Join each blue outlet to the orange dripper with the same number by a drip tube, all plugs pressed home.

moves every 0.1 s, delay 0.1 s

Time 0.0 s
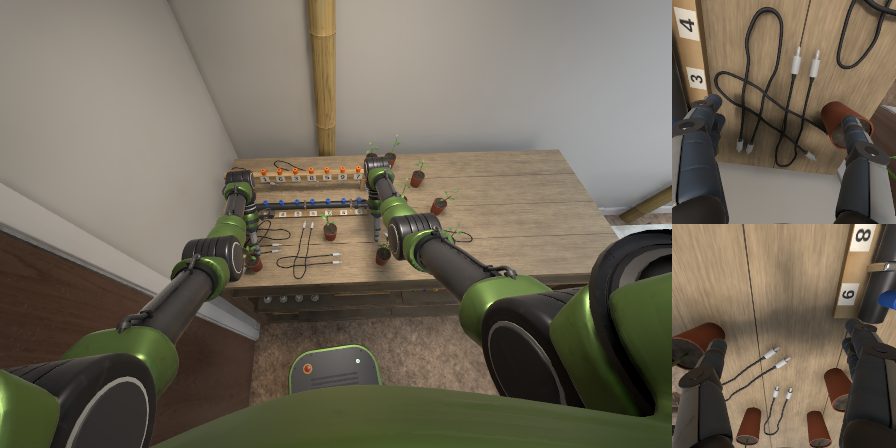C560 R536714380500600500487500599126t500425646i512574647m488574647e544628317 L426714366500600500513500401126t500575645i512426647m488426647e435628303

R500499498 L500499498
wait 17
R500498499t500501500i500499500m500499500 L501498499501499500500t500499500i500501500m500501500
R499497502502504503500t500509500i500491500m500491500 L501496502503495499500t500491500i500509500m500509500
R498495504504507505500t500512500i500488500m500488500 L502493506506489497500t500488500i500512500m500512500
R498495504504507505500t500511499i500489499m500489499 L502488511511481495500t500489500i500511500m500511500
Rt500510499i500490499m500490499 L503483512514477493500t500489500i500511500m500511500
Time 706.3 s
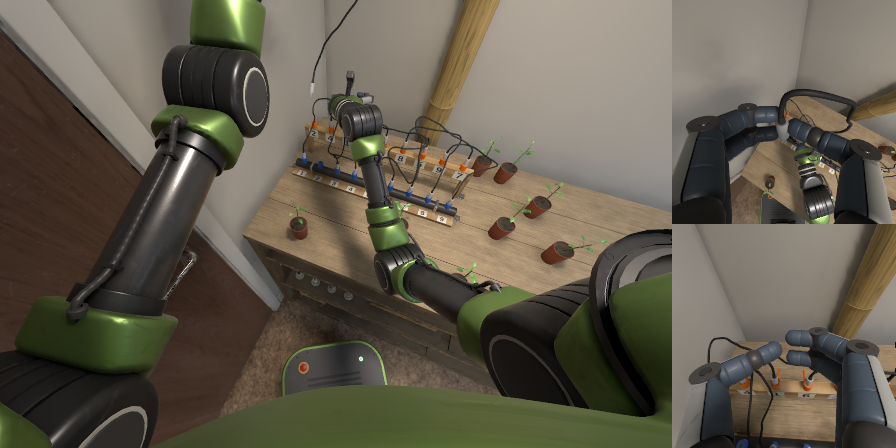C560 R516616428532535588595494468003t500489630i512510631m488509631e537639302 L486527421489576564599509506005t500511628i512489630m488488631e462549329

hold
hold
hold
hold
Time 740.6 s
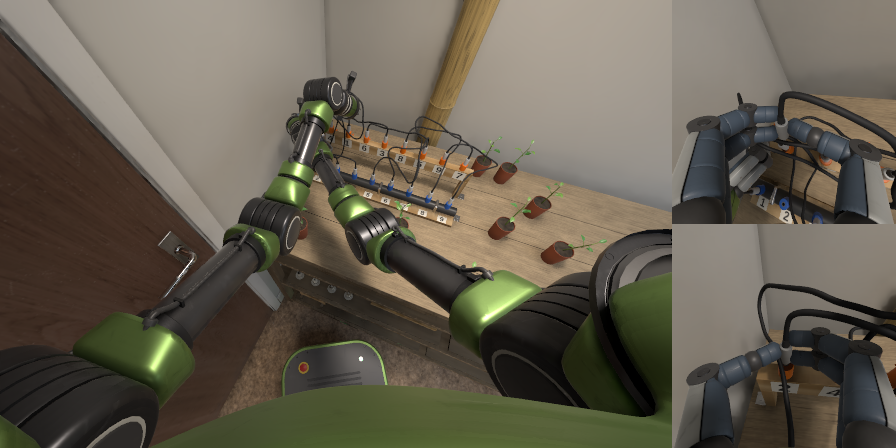C560 R481644448530530590595490471005t500489628i512511630m488512630e520623315 L503627441490551585591539488006t500511628i512489631m488488631e467610314

hold
hold
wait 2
R500504498500501502500t500510494i500492496m500490496
R500505499499501503500t500512492i500490495m500489495
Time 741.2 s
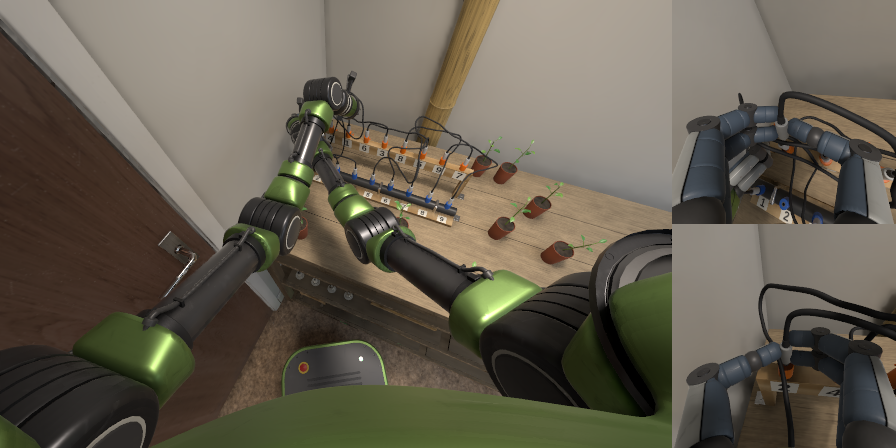C560 R481644448531530590595489471005t500490628i512511630m488512630e520622315 L503627441490551585591539488006t500511628i512489631m488488631e467610314

R499511499t500512492
R499518500498500500500i500490495m500488494
R499520501
R499522501
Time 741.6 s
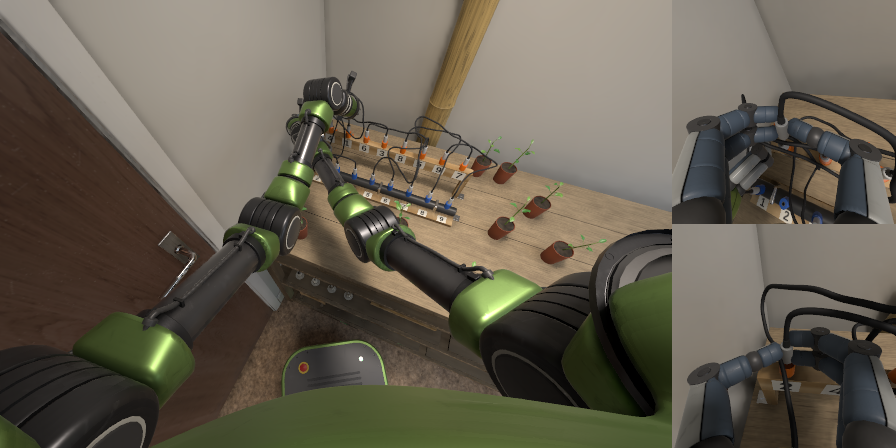C559 R481646449530531590595491471004t500491627i512511630m488513630e520622316 L503627441490551585591539488006t500511628i512489631m488488631e467610315

R499522500497500500500
R498519498
hold
R499519499
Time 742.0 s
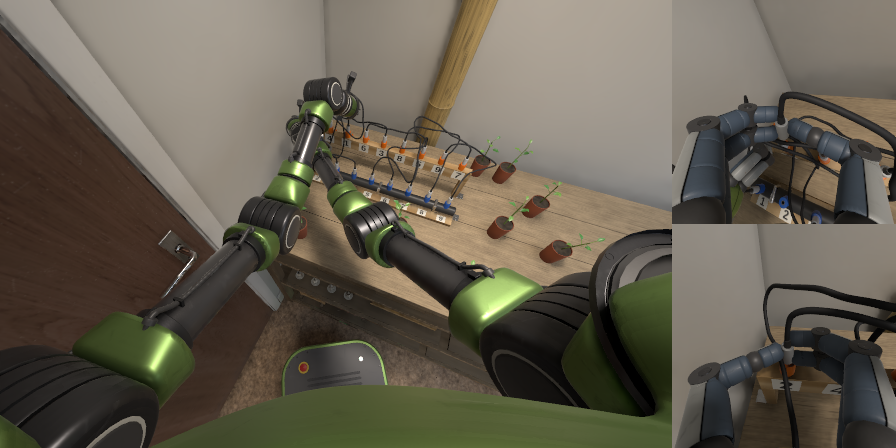C559 R480647450530532590595490471004t500492626i512512630m488514629e519620319 L503627442490551585591539488006t500511628i512489631m488488631e467610316

hold
hold
hold
R500512498500501500500
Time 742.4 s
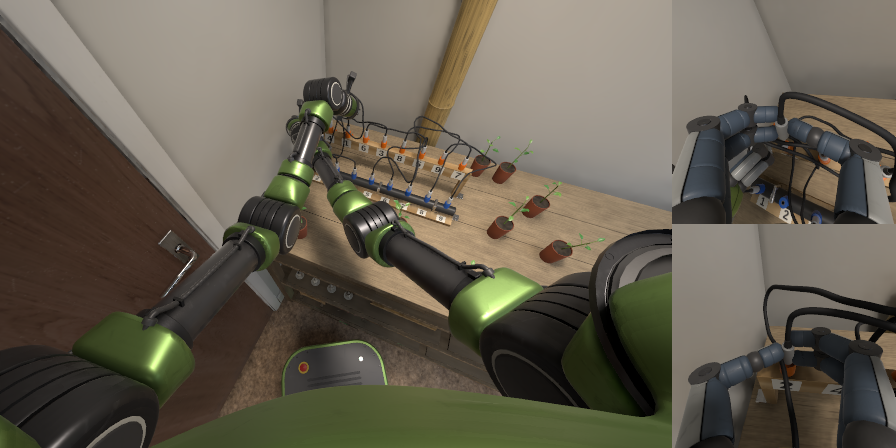C559 R480647450530532590595490471004t500492626i512512630m488514629e519620319 L503627442490551585591539488006t500511628i512489631m488488631e467610316

R501505497501501501500
R501500496
R501496496501500501500 L499499500
R501495496
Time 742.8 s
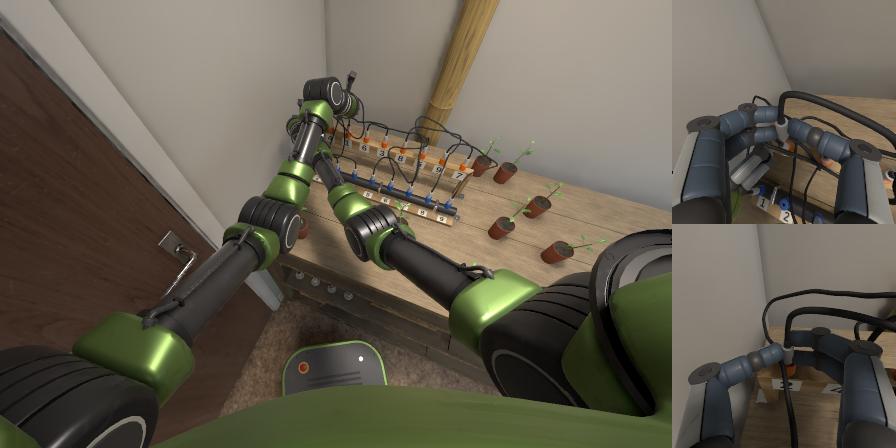C560 R481646449531532590595491471004t500492626i512512630m488514630e520621316 L503628441490551585591539488006t500511628i512489631m488488631e467610315

hold
hold
hold
hold
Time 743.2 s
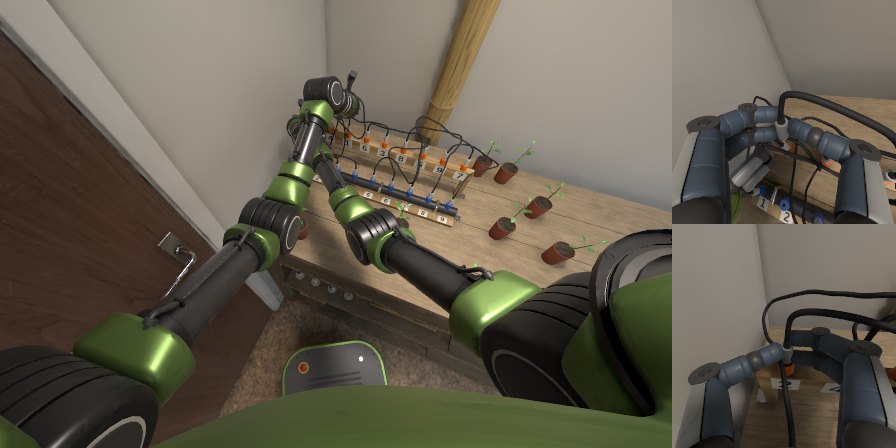C560 R482646447530532590595491471004t500491627i512512630m488513630e520623314 L503627440490551585591539488006t500511628i512489631m488488631e467610314

hold
hold
R500495498
R500493497
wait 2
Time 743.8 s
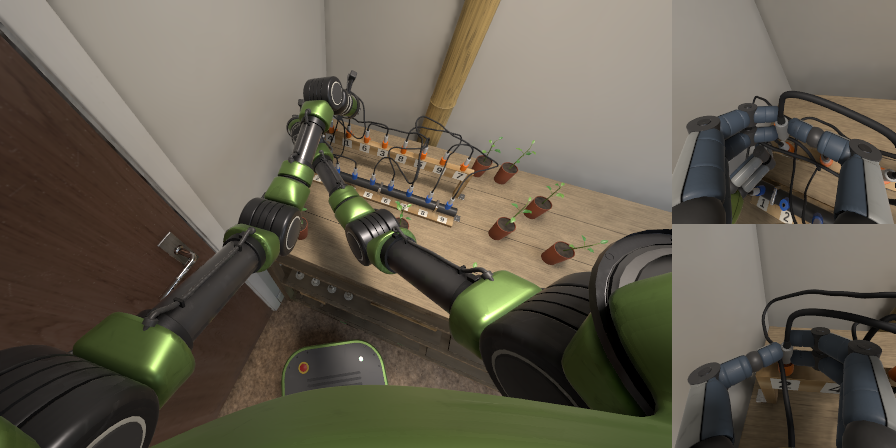C560 R482646447530532590595491471004t500491627i512511630m488513630e521623314 L503627440490551585591539488006t500511628i512489631m488488631e467610313

hold
L500490498
Rt500507495i500494495m500492495 L499481499
Rt500496500i500502499m500501499 L498466500501503498500
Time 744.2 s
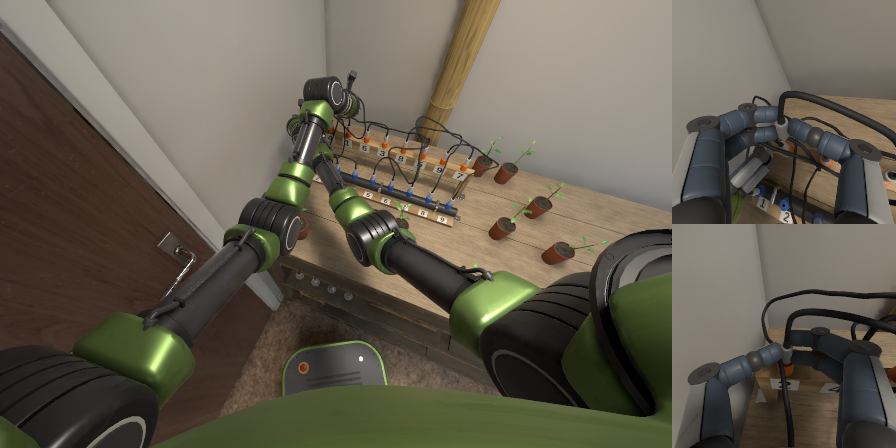C560 R482646447530531590595491471004t500491627i512511631m488512630e521623313 L503627440490551585591539488006t500511628i512489631m488488631e468610313

Rt500488502i500509500m500508500 L497455501502506495500
Rt500487502i500510500m500509500 L497445503504508493500
Rt500490502m500508501 L496441504504509493500
Rt500496501m500504500 L496439505504510493500
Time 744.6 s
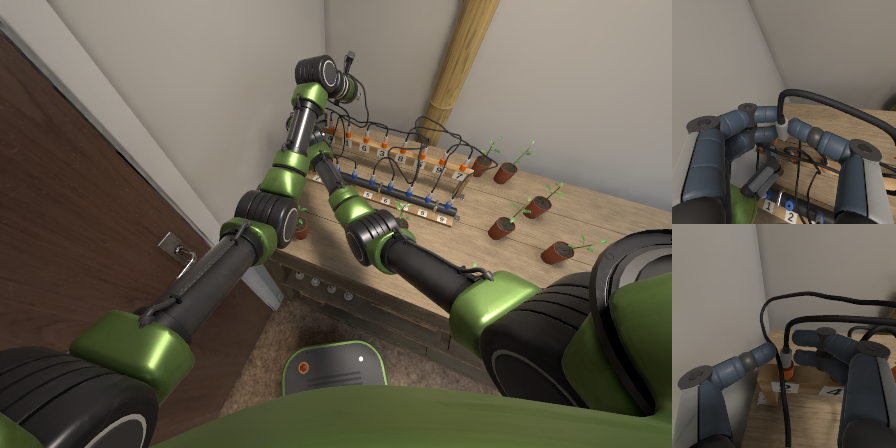C560 R481643447530531590595492471020t500481629i512518630m488518630e520623314 L503613442497550587592535483006t500511628i512489631m488488631e466606317

R500501497i500501500m500501500 L497442505503509493500
R497495487 L498457502502506495500
R493489475 L499472500
R488480459 L500478498501502499500
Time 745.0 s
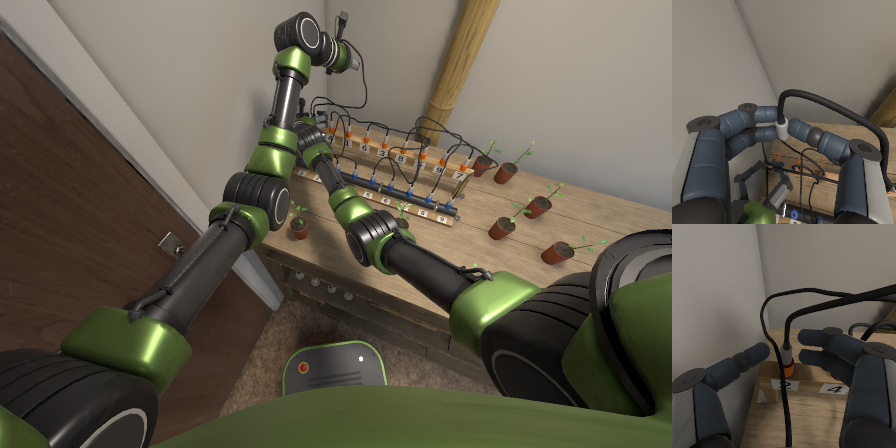C560 R481644446530531590595491471027t500477630i512522630m488522630e521624313 L502593444510546588593528475006t500511628i512489631m488488631e463598321

R488473449501500499500 L498478496499502499500
R499465443503501498500 L492488491495505497500
R517459443504502497500 L485505485491508495500
R538459447505503496500 L481529479490511494500
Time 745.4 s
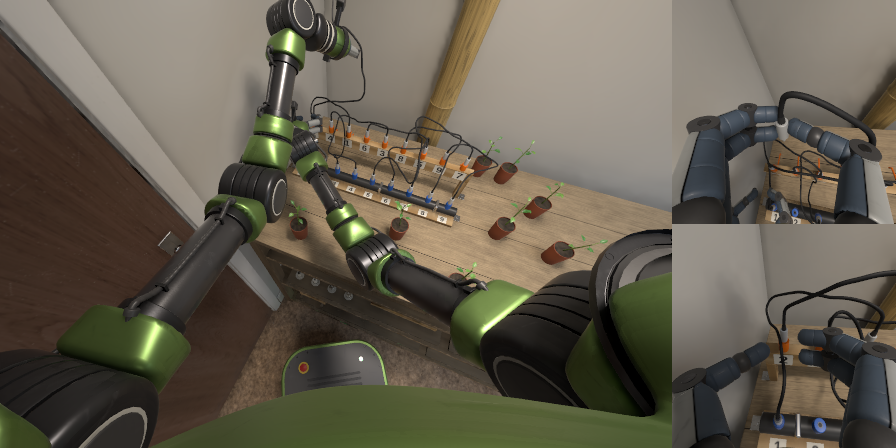C560 R477635431530530590595491471027t500477630i512522630m488522630e521634302 L501586443513547587592526472006t500511628i512489631m488488631e462595323

R554464452504503496500 L480546475492510494500
R565476455 L484551473498506495500t500493496m500507496
R569486455500502498500 L488548473505502498500
R569497453498501499500 L491542472510499499500
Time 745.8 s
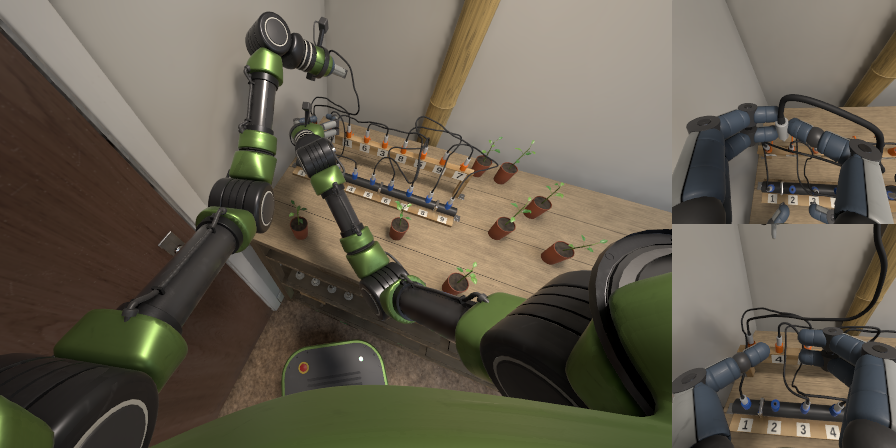C560 R494623413533525591594489469027t500477630i512522630m488522630e531644289 L495600435526554580590517460006t500511628i512489631m488488631e455605320

R566503452496500500500 L492537472512499499500
R559507453496500502500 L491534473511500497500
R551506455497500502500 L490533476509503496500
R541505460498500503500 L490535479506504495500
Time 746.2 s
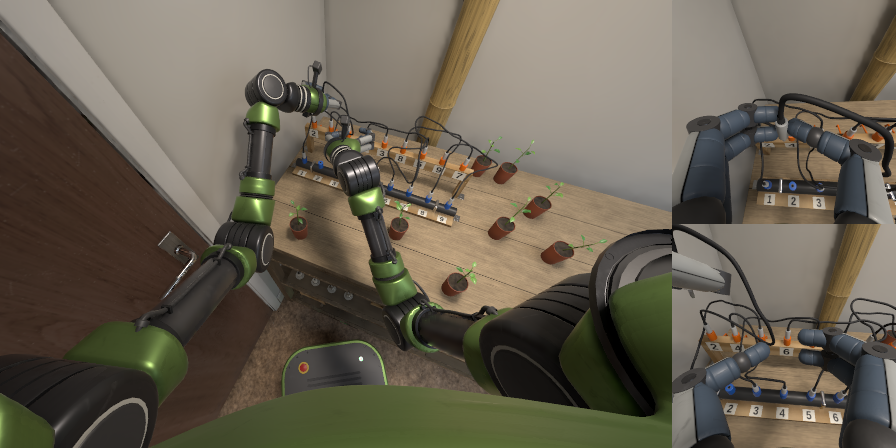C560 R516623397533528590594488470027t500477630i512522630m488522630e543652274 L492614426527543586590520462005t500511628i512489631m488488631e451624307

R533503466499499502500 L491537481505505495500
R524501473500499502500 L493544485503505495500
R516500480500500502500 L495552488502504496500
R508499488 L497560493
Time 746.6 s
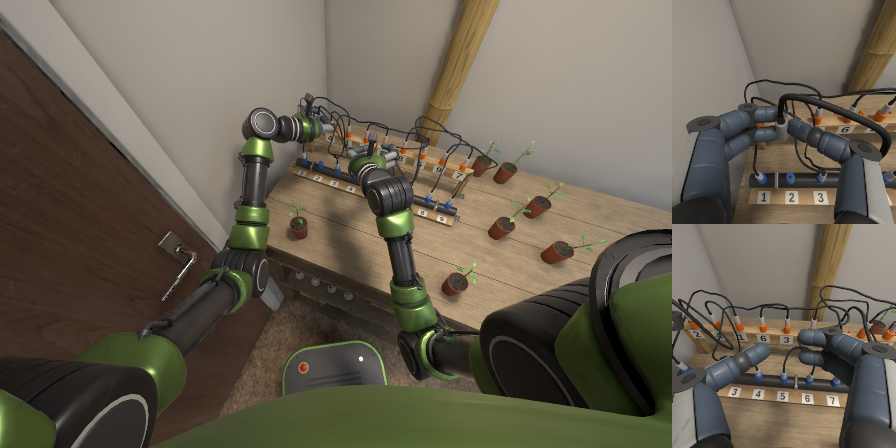C560 R529624384530531590595491471027t500477630i512522630m488522630e550655261 L489627420534535587589517459005t500511628i512489631m488488631e448634297

L498563496
L499558498
L499550499
L500539499
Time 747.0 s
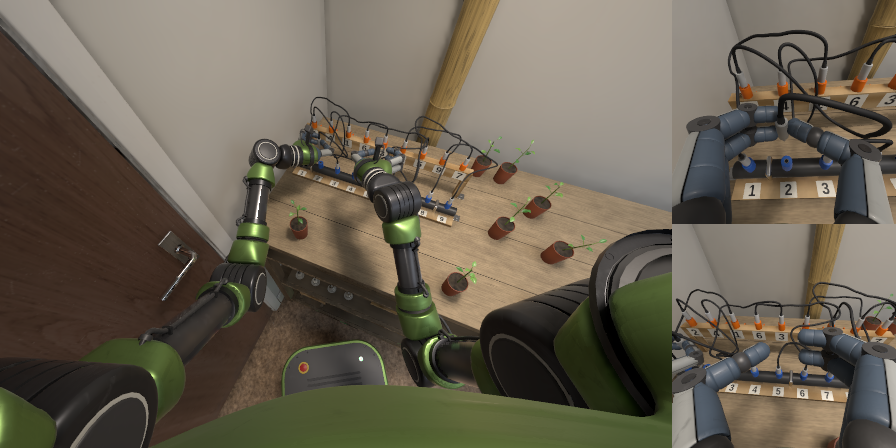C560 R531624382530531590595492471027t500477630i512522630m488522630e551655258 L488648418536534587589516457005t500511628i512489631m488488631e446638292

L500530498
L500517498
hold
L500501499
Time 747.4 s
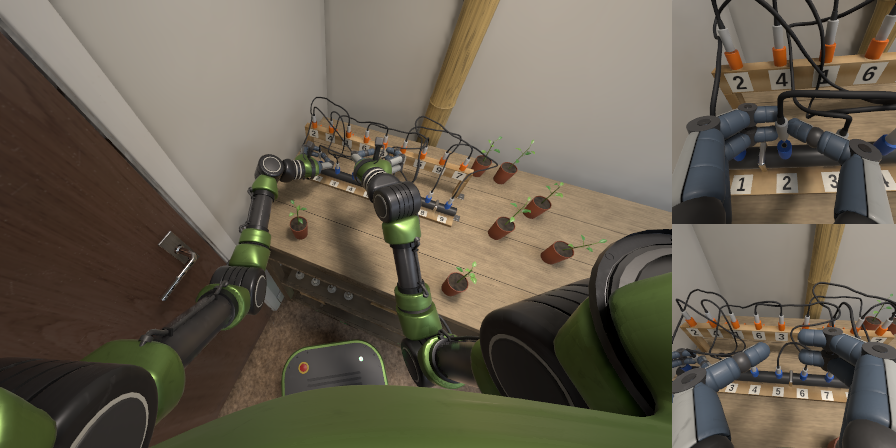C560 R531624382530531590595492471027t500477630i512522630m488522630e551655258 L488661418536534587589516457005t500511628i512489631m488488631e446639291

hold
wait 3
R500500499
R500502499 L499499500
hold
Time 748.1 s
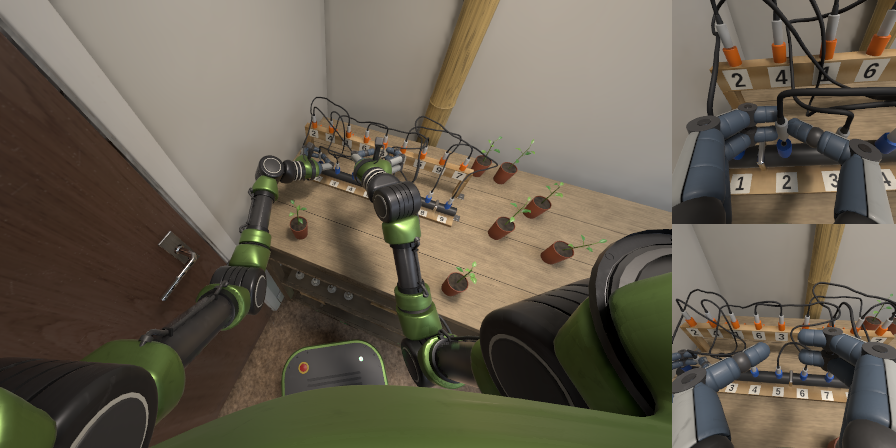C560 R531624382530531590595492471027t500477630i512522630m488522630e551655258 L488661418536534587589516457005t500511628i512489631m488488631e446639291

hold
R500500499
hold
hold
L501502499501500500500
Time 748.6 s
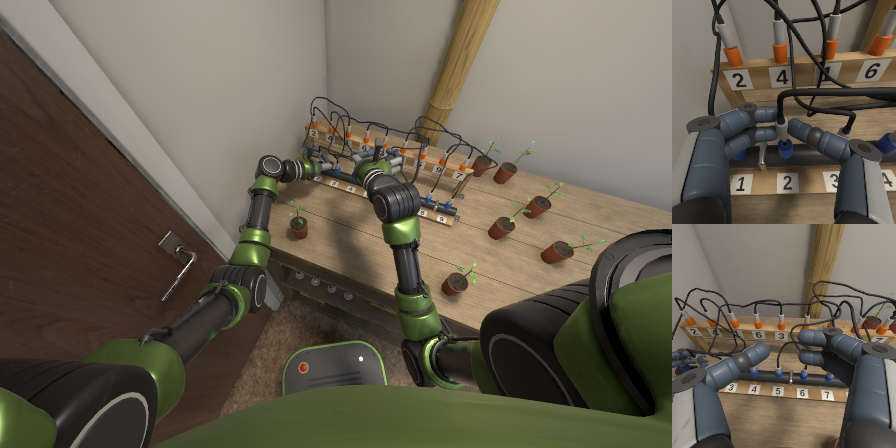C560 R531625382530531590595492471027t500477630i512522630m488522630e551655258 L488661418536534587589516457005t500511628i512489631m488488631e446639291

L501504500
L501506500501500499500
L500505500i500507496m500506497
L499505499
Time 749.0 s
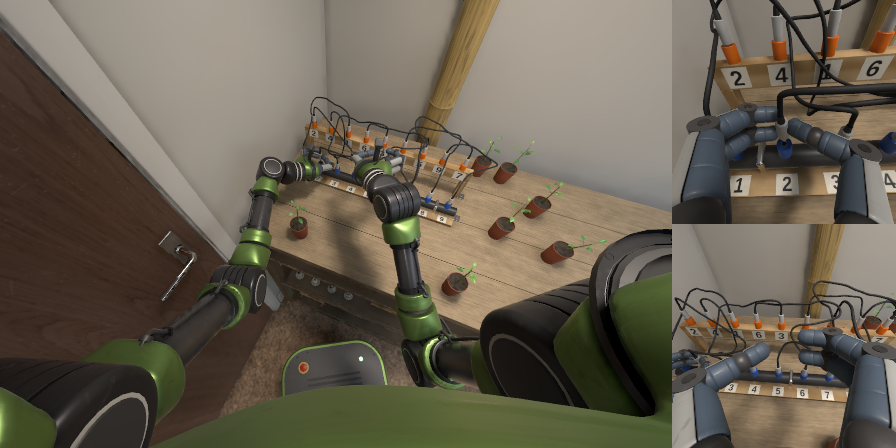C560 R531625382530531590595492471027t500477630i512522630m488522630e551655258 L488663419536533587589516457005t500511628i512489631m488488631e446639291

L499503499
L500504499
L500504499
hold
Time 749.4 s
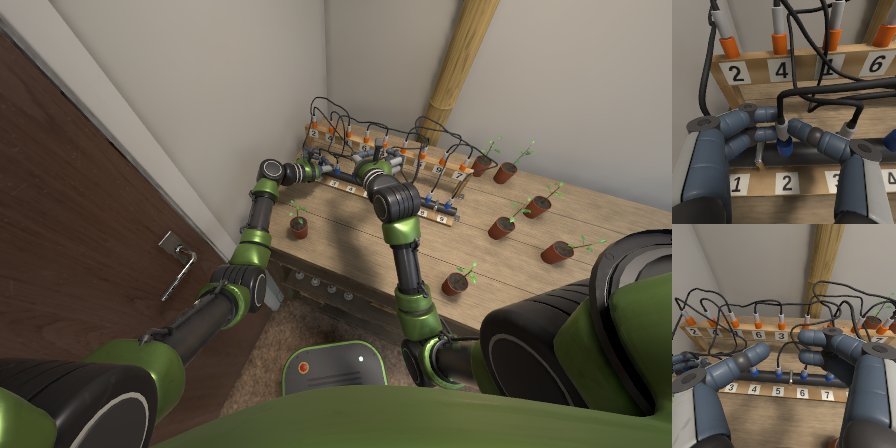C560 R531625382530531590595492471027t500477630i512522630m488522630e551655258 L488665419536532587589515457005t500511628i512489631m488488631e446638291

L500501498
hold
hold
hold
